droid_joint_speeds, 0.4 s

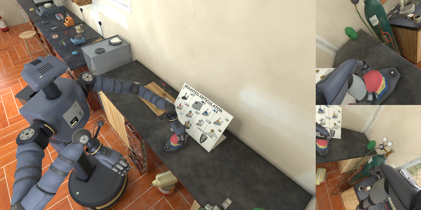R joints 92 54 -66 127 -109 98 -113, 472 -189 1169, 0 0 -100, 100 0 0, 96, tips 15 -12 123, 21 106 124, 4 106 125, -13 107 122, -28 104 102. L joints 62 33 -59 67 71 -57 -15, 685 190 926, 1 0 -100, -77 63 -1, 63, tips 14 -6 125, 24 -83 126, 6 -84 126, -10 -42 59, -21 -40 53. Torso joints 738. Base. Camera 780 -496 1973, -21 65 -73, 95 30 -1

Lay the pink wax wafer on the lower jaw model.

[0.00, 0.00, 0.00, 0.00, 0.00, 0.00, 0.00, 0.00, 0.000, 0.000, 0.000, 0.000, 0.000, 0.000, 0.000, 0.000, 0.000, 0.000, 0.000, 0.000, 0.000, 0.000, 0.000, -0.02, -0.01, 0.00, -0.04, 0.02, 0.02, -0.06, 0.50, 0.000, 0.000, 0.000, 0.000, 0.000, 0.000, 0.000, 0.000, 0.000, 0.000, 0.000, 0.000, 0.000, 0.000, 0.000, 0.000, 0.000, 0.000, 0.000]
